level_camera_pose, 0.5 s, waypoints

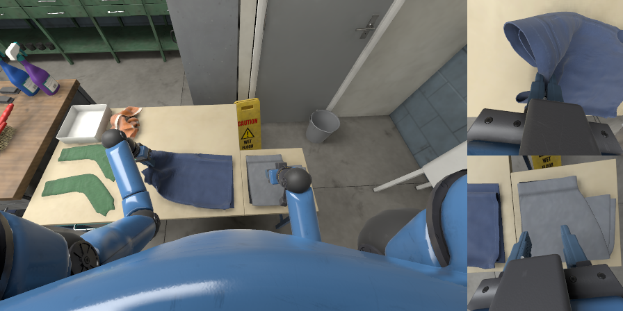R 167 693 302, -7 87 49, 99 0 13, 50. L -380 760 377, 17 98 7, 98 -18 6, 8. Base. Camera 1685, 0 88 48, 100 0 0
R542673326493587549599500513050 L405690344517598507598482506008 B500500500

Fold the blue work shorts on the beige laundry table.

L411682345513599511599486506006
